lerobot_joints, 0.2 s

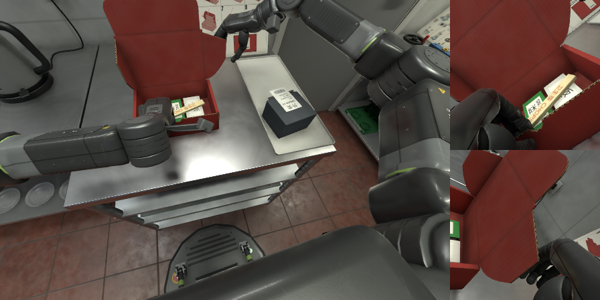R joints 97 46 -79 74 113 -53 -35, 647 -198 945, 15 21 -97, 56 79 26, 32, tips 15 23 124, 21 70 125, 4 71 125, -13 71 122, -28 73 109. L joints 85 26 -86 126 24 -98 89, 477 21 868, 30 -2 -95, -95 5 -30, 0, tips 15 -41 124, 22 -54 126, 4 -55 126, -12 -56 122, -28 -60 109. Torso joints 194. Base. Head -17 52. Camera 137 -23 1260, 47 -18 -86, -29 -96 4
{"right_j1.pos": 96.9, "right_j2.pos": 46.3, "right_j3.pos": -79.5, "right_j4.pos": 73.7, "right_j5.pos": 113.2, "right_j6.pos": -53.1, "right_j7.pos": -34.8, "right_grip.pos": 33, "right_thumb_x.pos": 14.8, "right_thumb_y.pos": 23.3, "right_thumb_z.pos": 124.5, "right_index_x.pos": 20.6, "right_index_y.pos": 70.2, "right_index_z.pos": 125.2, "right_middle_x.pos": 4.2, "right_middle_y.pos": 70.6, "right_middle_z.pos": 125.4, "right_ring_x.pos": -12.6, "right_ring_y.pos": 70.7, "right_ring_z.pos": 121.6, "right_little_x.pos": -27.5, "right_little_y.pos": 72.7, "right_little_z.pos": 109.4, "left_j1.pos": 85.4, "left_j2.pos": 25.7, "left_j3.pos": -86.2, "left_j4.pos": 126.3, "left_j5.pos": 24.2, "left_j6.pos": -98.3, "left_j7.pos": 89.4, "left_grip.pos": 0, "left_thumb_x.pos": 15.0, "left_thumb_y.pos": -41.4, "left_thumb_z.pos": 124.3, "left_index_x.pos": 21.5, "left_index_y.pos": -53.9, "left_index_z.pos": 125.8, "left_middle_x.pos": 3.8, "left_middle_y.pos": -54.6, "left_middle_z.pos": 125.5, "left_ring_x.pos": -12.4, "left_ring_y.pos": -56.0, "left_ring_z.pos": 121.8, "left_little_x.pos": -27.5, "left_little_y.pos": -59.6, "left_little_z.pos": 109.4, "t1.pos": 193.6, "forward.pos": 0.0, "left.pos": 0.0, "turn_left.pos": 0.0, "pan.pos": -17.0, "tilt.pos": 51.5}

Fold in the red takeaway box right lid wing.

{"right_j1.pos": 97.1, "right_j2.pos": 46.4, "right_j3.pos": -79.5, "right_j4.pos": 75.0, "right_j5.pos": 112.8, "right_j6.pos": -53.1, "right_j7.pos": -33.6, "right_grip.pos": 34, "right_thumb_x.pos": 14.6, "right_thumb_y.pos": 22.5, "right_thumb_z.pos": 123.9, "right_index_x.pos": 20.6, "right_index_y.pos": 70.2, "right_index_z.pos": 125.1, "right_middle_x.pos": 4.1, "right_middle_y.pos": 70.7, "right_middle_z.pos": 125.4, "right_ring_x.pos": -12.6, "right_ring_y.pos": 70.2, "right_ring_z.pos": 121.1, "right_little_x.pos": -27.5, "right_little_y.pos": 72.8, "right_little_z.pos": 109.4, "left_j1.pos": 84.9, "left_j2.pos": 25.8, "left_j3.pos": -86.6, "left_j4.pos": 126.2, "left_j5.pos": 23.5, "left_j6.pos": -97.9, "left_j7.pos": 89.6, "left_grip.pos": 0, "left_thumb_x.pos": 19.9, "left_thumb_y.pos": -74.6, "left_thumb_z.pos": 105.7, "left_index_x.pos": 19.1, "left_index_y.pos": -34.4, "left_index_z.pos": 116.7, "left_middle_x.pos": 4.9, "left_middle_y.pos": -43.1, "left_middle_z.pos": 119.5, "left_ring_x.pos": -11.8, "left_ring_y.pos": -51.5, "left_ring_z.pos": 119.8, "left_little_x.pos": -27.5, "left_little_y.pos": -57.7, "left_little_z.pos": 108.3, "t1.pos": 193.5, "forward.pos": 0.0, "left.pos": -0.1, "turn_left.pos": 0.0, "pan.pos": -17.0, "tilt.pos": 51.5}
